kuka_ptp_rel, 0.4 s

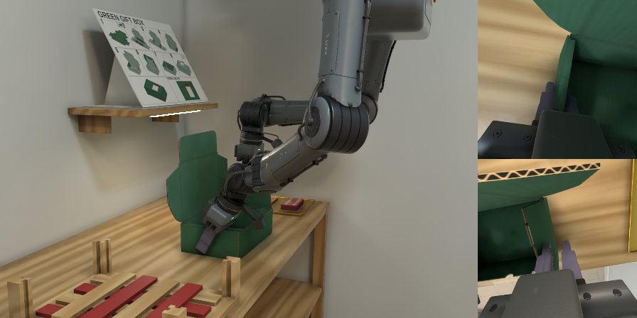R joints 4 1 -7 90 -84 -88 90, 386 -136 936, 6 1 -100, 2 -100 -1, 17. L joints -5 15 -44 82 21 -46 30, 396 122 826, 50 1 -87, 1 -100 -1, 13. Torso joints 655. Base. Camera -161 1187 1241, 40 -90 -16, -92 -40 1

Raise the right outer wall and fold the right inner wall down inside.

R: PTP_REL {A1 -2.41, A2 1.08, A3 2.50, A4 0.26, A5 7.81, A6 8.82, A7 -10.36}
R: GRIP(55.4)
L: PTP_REL {A1 -0.08, A2 0.05, A3 0.00, A4 0.11, A5 0.03, A6 -0.04, A7 -0.02}
L: GRIP(6.5)
